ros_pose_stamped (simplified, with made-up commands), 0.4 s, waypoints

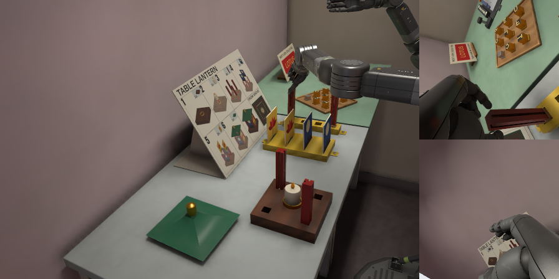R 443 -252 492, 16 99 3, 99 -17 3, 96, tips 15 -12 123, 21 106 124, 4 106 125, -13 107 122, -28 104 102. L 602 -159 166, 48 0 -88, 1 100 0, 23, tips 15 -21 124, 15 -73 125, 6 -44 74, -10 -40 66, -22 -39 59. Base. Camera 199 1169 725, 46 -74 -49, -87 -48 -9
right_pose: {position: {x: 0.4426, y: -0.2525, z: 0.4920}, orientation: {x: -0.526, y: -0.458, z: -0.553, w: 0.455}}
right_gripper: {position: 0.0960}
right_thumb: {thumb_x: 0.0149, thumb_y: -0.0120, thumb_z: 0.1231}
right_index: {index_x: 0.0211, index_y: 0.1056, index_z: 0.1242}
right_middle: {middle_x: 0.0039, middle_y: 0.1063, middle_z: 0.1253}
right_ring: {ring_x: -0.0125, ring_y: 0.1067, ring_z: 0.1216}
right_little: {little_x: -0.0281, little_y: 0.1044, little_z: 0.1022}
left_pose: {position: {x: 0.6016, y: -0.1587, z: 0.1658}, orientation: {x: 0.005, y: 0.969, z: -0.001, w: 0.246}}
left_gripper: {position: 0.0229}
left_thumb: {thumb_x: 0.0151, thumb_y: -0.0205, thumb_z: 0.1240}
left_index: {index_x: 0.0151, index_y: -0.0732, index_z: 0.1251}
left_middle: {middle_x: 0.0064, middle_y: -0.0436, middle_z: 0.0738}
left_ring: {ring_x: -0.0100, ring_y: -0.0400, ring_z: 0.0659}
left_little: {little_x: -0.0215, little_y: -0.0391, little_z: 0.0594}
base: {forward: 0.0000, left: 0.0000, turn_left: 0.000}

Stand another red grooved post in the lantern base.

right_pose: {position: {x: 0.4427, y: -0.2528, z: 0.4919}, orientation: {x: -0.526, y: -0.459, z: -0.553, w: 0.455}}
left_pose: {position: {x: 0.6021, y: -0.1580, z: 0.1460}, orientation: {x: 0.005, y: 0.969, z: -0.001, w: 0.248}}
left_gripper: {position: 0.0228}
left_thumb: {thumb_x: 0.0144, thumb_y: -0.0206, thumb_z: 0.1240}
left_index: {index_x: 0.0149, index_y: -0.0734, index_z: 0.1259}
left_middle: {middle_x: 0.0063, middle_y: -0.0438, middle_z: 0.0733}
left_ring: {ring_x: -0.0101, ring_y: -0.0400, ring_z: 0.0653}
left_little: {little_x: -0.0213, little_y: -0.0391, little_z: 0.0586}
base: {forward: 0.0000, left: 0.0002, turn_left: 0.000}
